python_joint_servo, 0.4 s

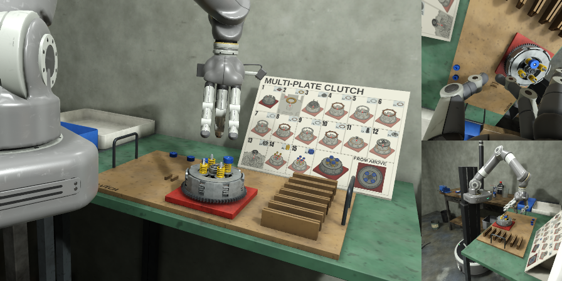R joints -54 37 -53 104 16 68 102, 576 122 153, 0 -1 -100, -69 -72 1, 14, tips 0 -20 176, 30 125 157, 0 18 178, -30 125 157. Torso joints 782. Camera -69 -545 360, 66 71 -25, 74 -66 7
arm.servo_j([-0.944, 0.641, -0.933, 1.813, 0.274, 1.179, 1.783])
arm.gripper.move(0.014)
arm.move_thumb(0.000, -0.020, 0.176)
arm.move_index(0.030, 0.125, 0.157)
arm.move_middle(0.000, 0.018, 0.178)
arm.move_ring(-0.030, 0.125, 0.157)
torso.move(0.782)

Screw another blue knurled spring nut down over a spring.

arm.servo_j([-0.793, 0.742, -0.644, 1.576, 0.178, 1.162, 1.218])
arm.move_index(0.030, 0.124, 0.157)
arm.move_ring(-0.030, 0.124, 0.157)
